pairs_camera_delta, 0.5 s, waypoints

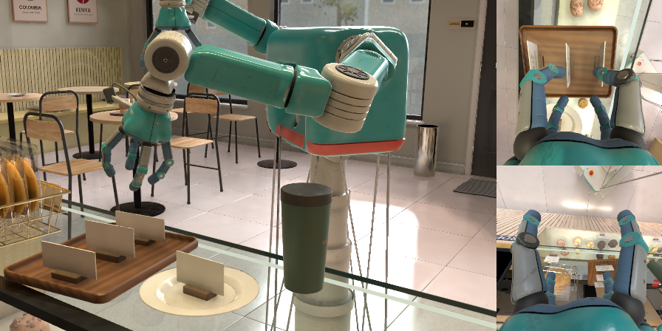R -176 -244 1361, 0 97 22, 26 22 -94, 126, tips 0 -73 123, 72 0 123, 0 72 123, -72 0 123. L -196 14 971, -34 87 36, -28 -46 84, 56, tips 0 35 123, 34 0 123, 0 -34 123, -34 0 123. Camera 1242, 1 -97 -22

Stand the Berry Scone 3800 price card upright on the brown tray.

R: position x=+0 y=+0 z=+0 | L: position x=+4 y=-5 z=+2 rotation rx=+0.2 ry=+0.1 rz=-0.1 grip=+14 thumb thumb_x=+0 thumb_y=+6 thumb_z=+0 index index_x=+7 index_y=+0 index_z=+0 middle middle_x=+0 middle_y=-7 middle_z=+0 ring ring_x=-6 ring_y=+0 ring_z=+0
